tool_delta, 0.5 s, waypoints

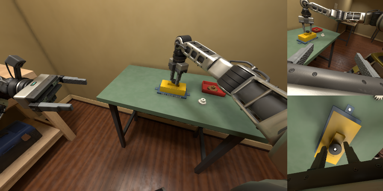R 185 337 536, 0 100 0, 36 0 -93, 44. L -215 208 258, 99 15 7, 7 5 -100, 110. Camera 423, 0 65 76, 100 0 0

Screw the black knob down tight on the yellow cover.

R500500500501501375500 L500500500
